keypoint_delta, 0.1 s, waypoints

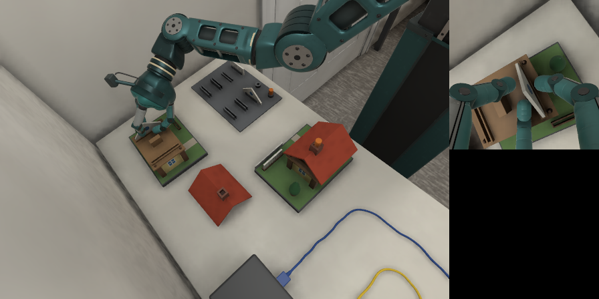R -270 540 372, -45 85 -26, 30 42 86, 27, tips 0 -21 152, 20 12 153, -18 11 152. Base. Camera 1464, -11 87 47, 99 13 0

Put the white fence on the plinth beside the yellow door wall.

R499483501504502503501498495t500500500i498499500m500500500 B500500500
